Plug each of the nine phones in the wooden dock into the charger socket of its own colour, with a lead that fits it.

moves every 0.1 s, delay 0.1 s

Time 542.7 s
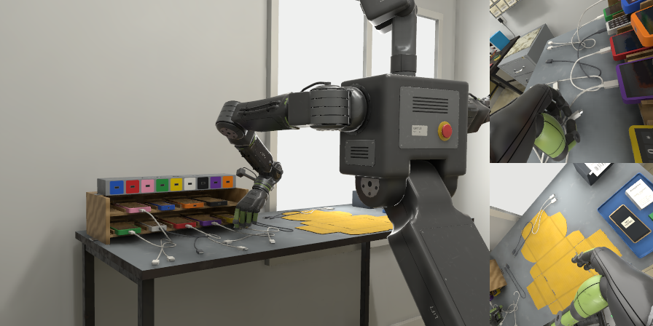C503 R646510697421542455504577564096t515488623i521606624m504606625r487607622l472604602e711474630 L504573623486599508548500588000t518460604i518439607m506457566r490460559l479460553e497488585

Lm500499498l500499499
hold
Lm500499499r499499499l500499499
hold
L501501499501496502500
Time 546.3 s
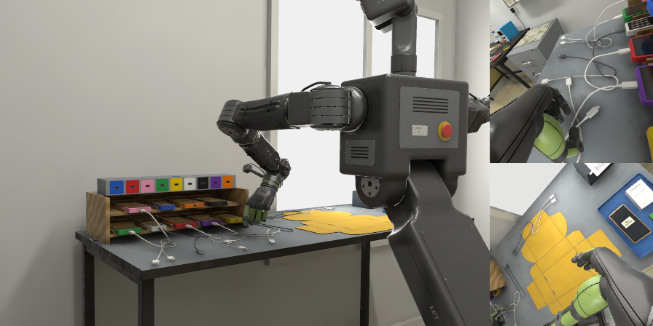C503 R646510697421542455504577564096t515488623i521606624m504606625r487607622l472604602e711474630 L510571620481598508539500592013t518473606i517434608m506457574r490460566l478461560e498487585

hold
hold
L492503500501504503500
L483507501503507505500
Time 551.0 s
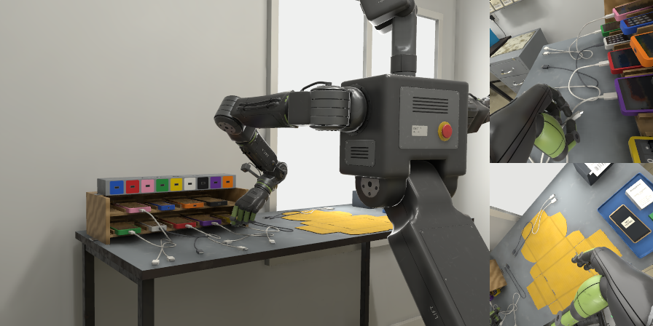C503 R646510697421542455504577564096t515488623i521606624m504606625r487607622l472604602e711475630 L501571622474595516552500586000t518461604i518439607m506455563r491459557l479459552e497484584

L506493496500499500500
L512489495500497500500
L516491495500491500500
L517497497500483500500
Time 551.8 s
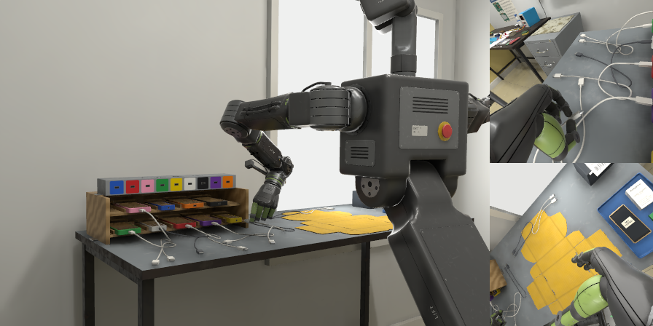C503 R646510697421542455504577564096t515488623i521606624m504606625r487607622l472604602e711474630 L513568620470595505513499599000t518461604i518439607m506455563r490458556l478459551e500487587

L523501497501470499500
L523501497501470499500
L523501497501470499500
L522502497500470499500
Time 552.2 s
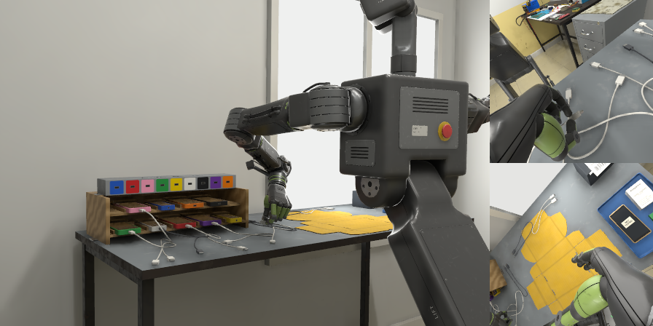C503 R646510697421542455504577564096t515488623i521606624m504606625r487607622l472604602e711475630 L524569618472595491467499595000t518461604i518439607m506455563r490458556l478459551e502492589

L522502497500470499500
L522501497501470499500
L522501497501470499500e491502491
L522501496501470499500
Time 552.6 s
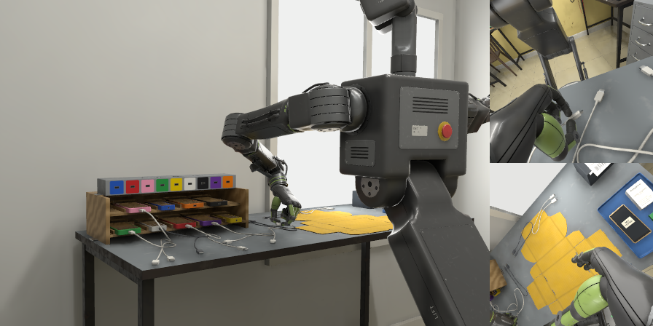C503 R646510697421542455504577564096t515488623i521606624m504606625r487607622l472604602e711475630 L536570617481596478424500565000t518461604i518439607m506455563r490458556l478459551e500495586

L521501496501470499500
L520503497501471499500
L517507497501474500500
L513510497501480500500
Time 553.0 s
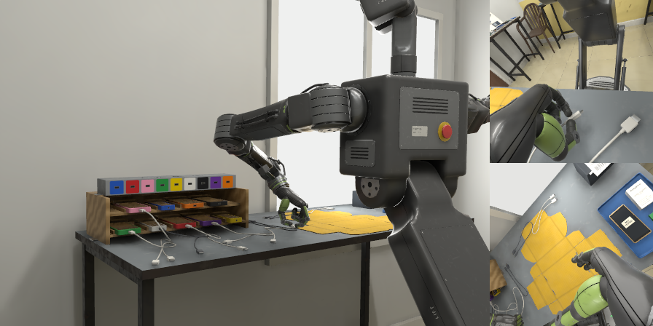C503 R646510697421542455504577564096t515488623i521606624m504606625r487607622l472604602e711475630 L544571616491596474405500532000t518461604i518439607m506455563r490458556l478459551e495497581

L507513498501489499500
L502514498500496499500
L500512498
L500508499
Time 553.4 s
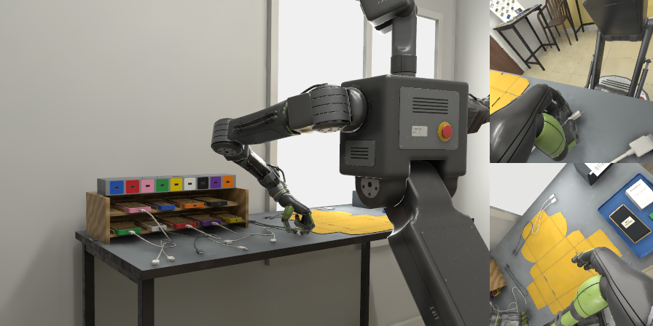C503 R646510697421542455504577564096t515488623i521606624m504606625r487607622l472604602e711475630 L547577616496596472401500517000t518461604i518439607m506455563r490458556l478459551e494500578

L500504499
hold
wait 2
Lt500496499i501505498
Lt499500500i500501500
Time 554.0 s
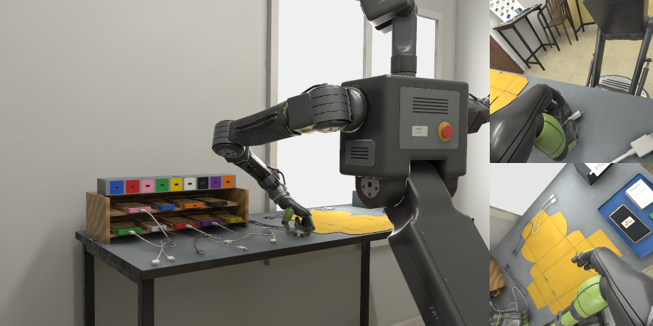C503 R646510697421542455504577564096t515488623i521606624m504606625r487607622l472604602e711475630 L547578616496596473401501517000t518461604i518439607m506455563r490458556l478459551e494501578

Lt500502500i500498500
Lt500504501i499495500
Lt500505502i499495500
hold
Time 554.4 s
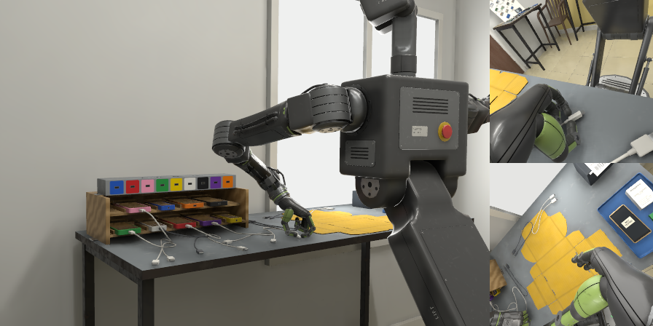C503 R646510697421542455504577564096t515488623i521606624m504606625r487607622l472604602e711475630 L547579616496596473401500517003t518463604i518436607m506455563r490458556l478459551e494502578

Lt500504500m500501502r500501502l500501502
Lt500505500m500501506r500501504l500501503
Lt499505501m500502507
Lm500501507r500501506l501501505
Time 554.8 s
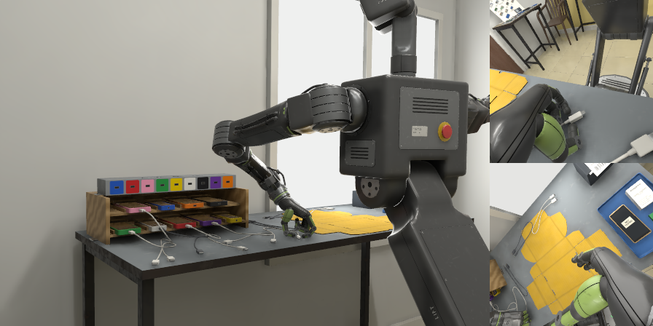C503 R646510697421542455504577564096t515488623i521606624m504606625r487607622l472604602e711475630 L547579616495596473402500517010t518470605i517434607m506457568r490459559l478460554e494502578

L499497499m500500505
L499493499t500501500m500499504r500500504l501501504
L500489501r500500502l500500502
L501487504r500500502
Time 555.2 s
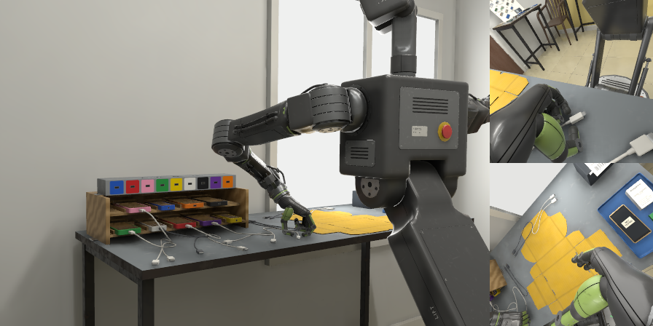C503 R646510697421542455504577564096t515488623i521606624m504606625r487607622l472604602e711475630 L547577616495596473402500517011t517471606i517434607m506457574r490460564l479461558e494501578

L502486509l500500501
L502486514
L502489512
L501494505
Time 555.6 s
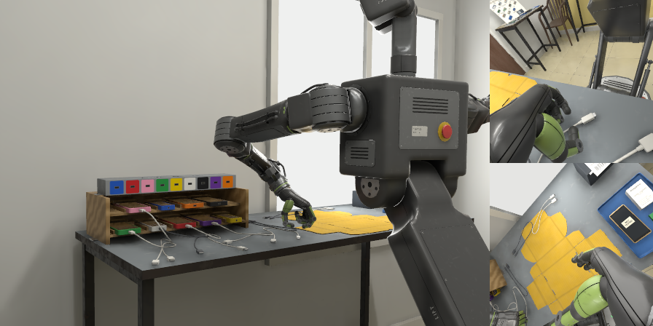C503 R646510697421542455504577564096t515488623i521606624m504606625r487607622l472604602e711475630 L548571621496596473402500517012t517472606i517434607m506457574r490460566l478461560e495498580

hold
hold
hold
L496497498501505502500
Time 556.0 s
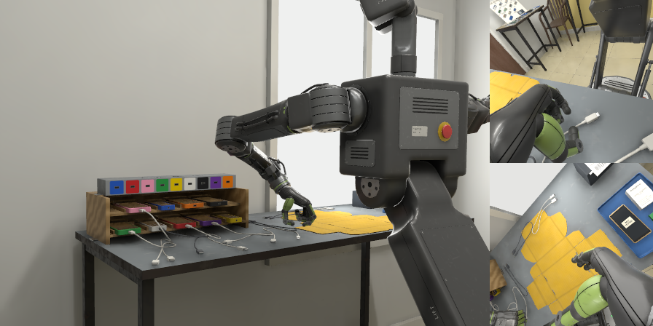C503 R646510697421542455504577564096t515488623i521606624m504606625r487607622l472604602e711475630 L548571622496596473402500517012t517472606i517434607m506457574r490460566l478461560e496498581

L491493497503510503500
L488490496504514504500
L485488494503516505500
L481485493504521506500
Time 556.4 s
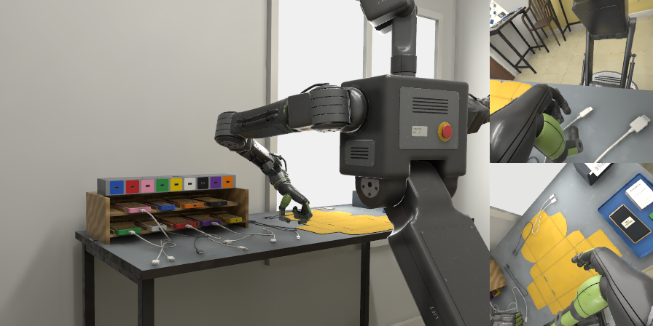C503 R646510697421542455504577564096t515488623i521606624m504606625r487607622l472604602e711475630 L544568621487597478406494533012t517472606i517434607m506457574r490460566l478461560e496495582

L478482492505525506500
L476481492506526507500
L475481491506527508500
L474481491506527508500
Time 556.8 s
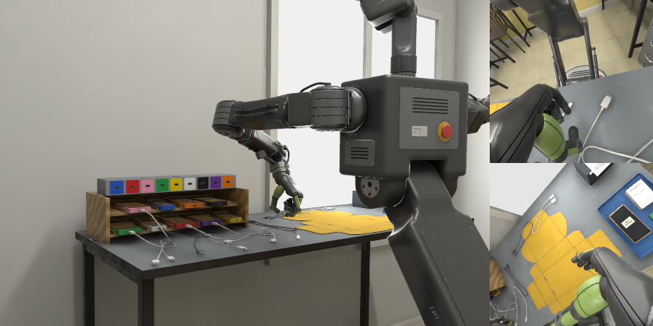C503 R646510697421542455504577564096t515488623i521606624m504606625r487607622l472604602e711475630 L533561618471596495426481564012t517472606i517434607m506457574r490460566l478461560e494487582

L474481491505527508500
L474481491505527508500
L475481491506527508500
L474481491506527508500e490479483
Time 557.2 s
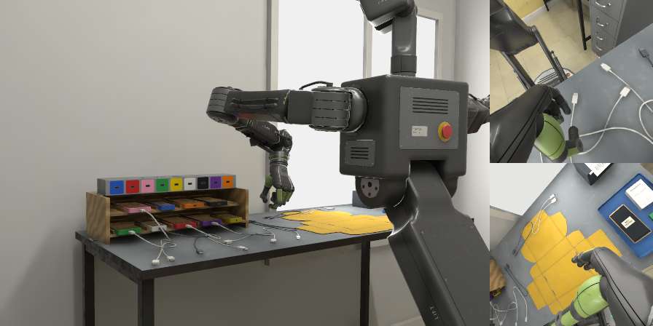C503 R646510697421542455504577564096t515488623i521606624m504606625r487607622l472604602e711475630 L522552616462591518462467586012t517472606i517434607m506457574r490460566l478461560e491478577

L473482491506527508500e490481481
L473482491506527508500e488484476
L473482491505527507500e486486470
L473481491506527505500e484489462
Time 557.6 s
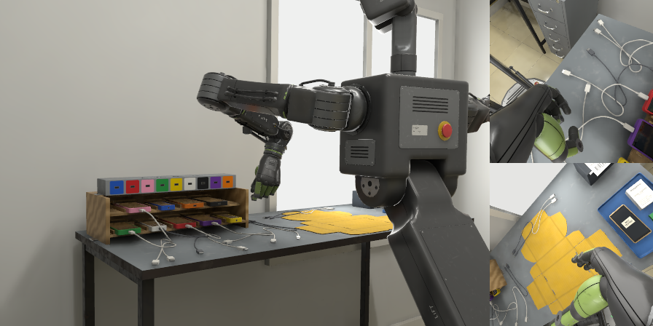C503 R646510697421542455504577564096t515488623i521606624m504606625r487607622l472604602e711474630 L508543613466583545509456589012t517472606i517434607m506457574r490460566l478461560e484468564

L472482490507527502500e483493452
L471482490508527499500
L470482491508527496500
L470482491508527495500
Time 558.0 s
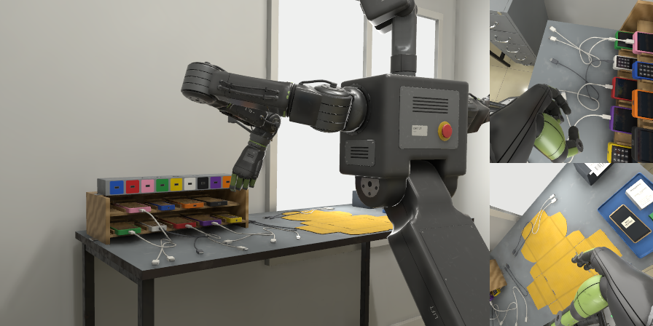C503 R646510697421542455503577564096t515488623i521606624m504606625r487607622l472604602e711474630 L497535610490576565543445571012t517472606i517434607m506457574r490460566l478461560e476468537

L470483492508527495500
L470483493508527496500
L470483494509528496500
L471483493508528495500
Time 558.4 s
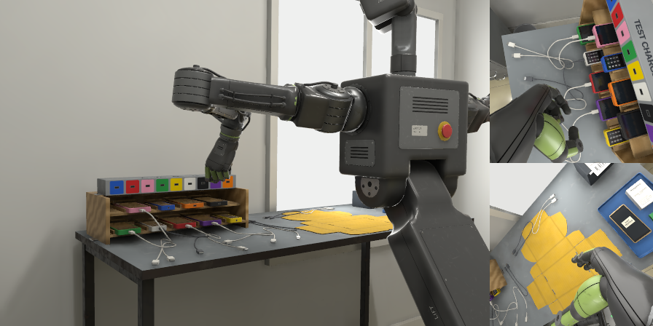C503 R646510697421542455504577564096t515488623i521606624m504606625r487607622l472604602e711474630 L486528608519567571561435545012t517472606i517434607m506457574r490460566l478461560e476474515

L471483493508528495500
L471483495509528495500
L471483495509528496500
L472484495508527496500
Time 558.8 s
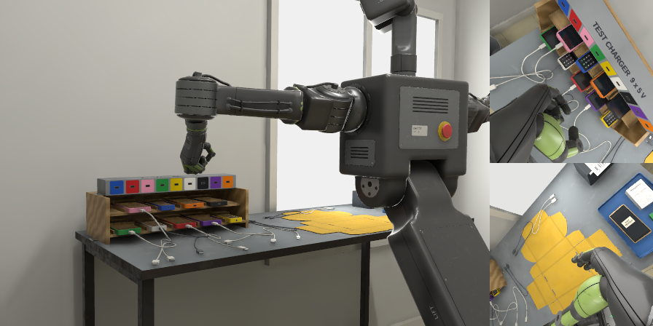C503 R646510697421542455504577564096t515488623i521606624m504606625r487607622l472604602e711474630 L473519605557553563566425504012t517472606i517434607m506457574r490460566l478461560e479480501

L475484496507526496500
L479486497507523497500
L483488497506518497500
L487489498505514498500
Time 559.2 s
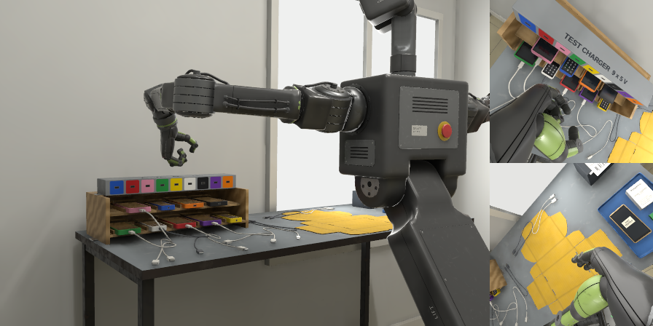C503 R645510697421542455504577564096t515488623i521606624m504606625r487607622l472604602e711474630 L463513603578544545558423474012t517472606i517434607m506457574r490460566l478461560e477478508

L490492498504512499500e497493515
L495495498502507499500e499493509
L499497499
hold
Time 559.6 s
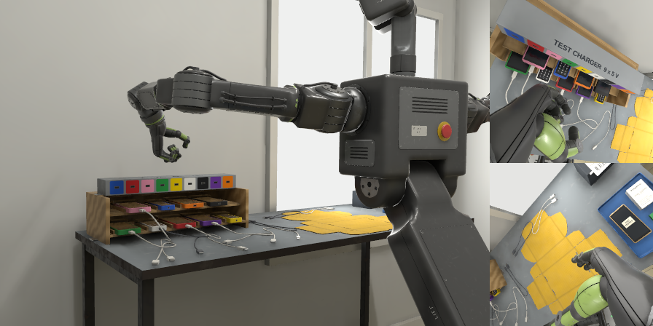C503 R645510697421542455504577564096t515488623i521606624m504606625r487607622l472604602e711475630 L461511603583541537554423465012t517472606i517434607m506457574r490460566l478461560e477476512

hold
B501498505
B504491519
B507483536
